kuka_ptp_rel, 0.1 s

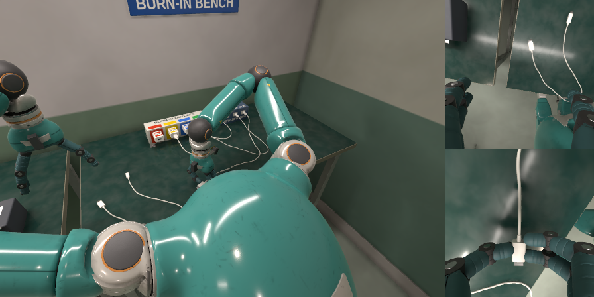R joints 144 56 -89 138 -71 73 88, 310 -54 30, -1 1 -100, -94 -35 1, 11, tips 0 -15 129, 12 13 131, -12 12 130. L joints 141 97 -67 113 -56 115 -33, 391 301 224, -1 0 -100, 0 -100 0, 126, tips 0 75 145, 12 -74 147, -12 -74 147. Torso joints 297. Base. Camera -142 193 600, 63 -47 -62, -58 -81 2

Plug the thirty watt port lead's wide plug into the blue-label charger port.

R: PTP_REL {A1 0.51, A2 2.35, A3 -0.71, A4 -2.19, A5 1.04, A6 1.39, A7 4.14}
R: GRIP(0.0)
L: PTP_REL {A1 -0.03, A2 -0.04, A3 -0.02, A4 -0.05, A5 -0.04, A6 -0.01, A7 -0.03}
